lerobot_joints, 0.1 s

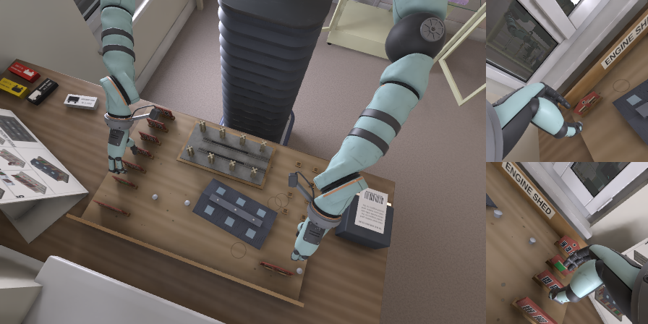R joints 39 29 -44 59 35 -46 53, 591 -235 84, 6 1 -100, 100 0 6, 48, tips 13 9 105, 18 69 106, 3 70 105. L joints 61 29 -66 35 70 -40 37, 663 253 148, 0 0 -100, -100 0 0, 20, tips 13 -17 104, 13 -62 106, 6 -36 62. Torso joints 385. Base. Camera 770 132 758, -39 -9 -92, -33 94 4
{"right_j1.pos": 38.5, "right_j2.pos": 29.5, "right_j3.pos": -44.4, "right_j4.pos": 58.9, "right_j5.pos": 35.0, "right_j6.pos": -46.2, "right_j7.pos": 53.0, "right_grip.pos": 60, "right_thumb_x.pos": 12.8, "right_thumb_y.pos": 8.8, "right_thumb_z.pos": 104.6, "right_index_x.pos": 17.7, "right_index_y.pos": 69.2, "right_index_z.pos": 105.6, "right_middle_x.pos": 3.5, "right_middle_y.pos": 69.7, "right_middle_z.pos": 105.3, "left_j1.pos": 60.9, "left_j2.pos": 28.9, "left_j3.pos": -66.3, "left_j4.pos": 34.8, "left_j5.pos": 70.2, "left_j6.pos": -40.0, "left_j7.pos": 37.0, "left_grip.pos": 25, "left_thumb_x.pos": 12.7, "left_thumb_y.pos": -16.5, "left_thumb_z.pos": 104.3, "left_index_x.pos": 12.6, "left_index_y.pos": -62.1, "left_index_z.pos": 105.7, "left_middle_x.pos": 5.6, "left_middle_y.pos": -36.4, "left_middle_z.pos": 62.4, "t1.pos": 385.0, "forward.pos": 0.0, "left.pos": 0.0, "turn_left.pos": 0.0}

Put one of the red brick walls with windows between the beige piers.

{"right_j1.pos": 38.4, "right_j2.pos": 29.2, "right_j3.pos": -44.5, "right_j4.pos": 58.1, "right_j5.pos": 34.3, "right_j6.pos": -45.3, "right_j7.pos": 53.0, "right_grip.pos": 33, "right_thumb_x.pos": 12.8, "right_thumb_y.pos": 20.8, "right_thumb_z.pos": 104.6, "right_index_x.pos": 17.7, "right_index_y.pos": 57.2, "right_index_z.pos": 105.6, "right_middle_x.pos": 3.5, "right_middle_y.pos": 57.7, "right_middle_z.pos": 105.4, "left_j1.pos": 60.8, "left_j2.pos": 29.0, "left_j3.pos": -66.4, "left_j4.pos": 34.9, "left_j5.pos": 70.1, "left_j6.pos": -40.0, "left_j7.pos": 37.1, "left_grip.pos": 26, "left_thumb_x.pos": 12.7, "left_thumb_y.pos": -16.1, "left_thumb_z.pos": 104.4, "left_index_x.pos": 12.5, "left_index_y.pos": -62.1, "left_index_z.pos": 105.7, "left_middle_x.pos": 5.6, "left_middle_y.pos": -36.6, "left_middle_z.pos": 61.8, "t1.pos": 385.0, "forward.pos": 0.1, "left.pos": 0.0, "turn_left.pos": 0.0}
